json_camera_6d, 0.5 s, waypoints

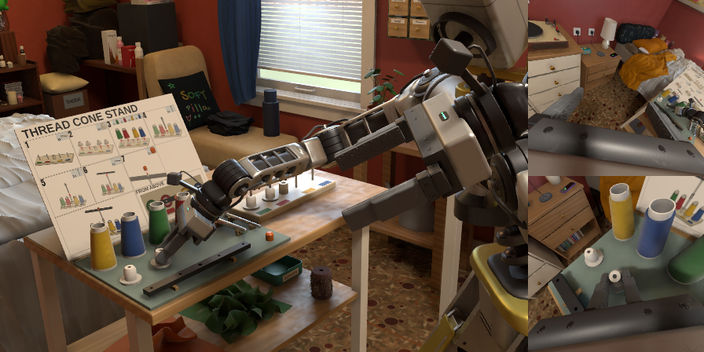R -205 156 1253, -68 72 12, -19 -33 92, 23. L 88 9 616, -86 43 26, 4 -46 89, 110. Base. Camera 1407, -4 -94 -34
{"right": {"position": [-0.205, 0.156, 1.253], "rotation": [-0.710, -0.605, -0.360, -0.185, -0.332, 0.925], "gripper": 0.023}, "left": {"position": [0.088, 0.009, 0.616], "rotation": [-0.502, -0.778, -0.379, 0.041, -0.459, 0.888], "gripper": 0.110}, "base": [0.000, 0.000, 0.000]}

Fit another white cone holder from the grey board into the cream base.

{"right": {"position": [-0.150, 0.093, 1.312], "rotation": [-0.719, -0.638, -0.275, -0.056, -0.341, 0.938], "gripper": 0.000}, "left": {"position": [0.088, 0.009, 0.616], "rotation": [-0.502, -0.778, -0.379, 0.041, -0.459, 0.888], "gripper": 0.110}, "base": [0.000, 0.000, 0.000]}
